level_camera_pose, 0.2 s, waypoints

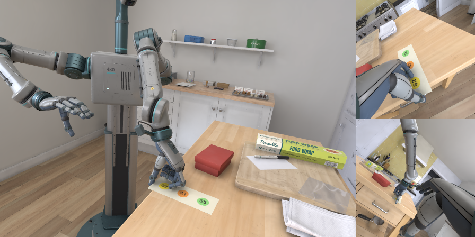R -289 258 658, 65 71 -27, 65 -71 -27, 93, tips 15 -10 122, 21 103 119, 4 105 123, -13 105 119, -28 102 98. L -11 382 542, -28 96 -8, -91 -24 34, 23, tips 12 -17 128, 18 -74 102, 6 -36 87, -9 -32 78, -18 -32 70. Camera 382, 3 30 95, 100 -10 0
R428564415565571473565429473093t500500500i500500500m500500500r500500500l500500500 L497596386472596492409476534023t500500500i500500500m500500500r500500500l500500500

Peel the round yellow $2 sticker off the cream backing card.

R428565414565571473566430473093 L498598386471595493409475533007t504477496i499497503
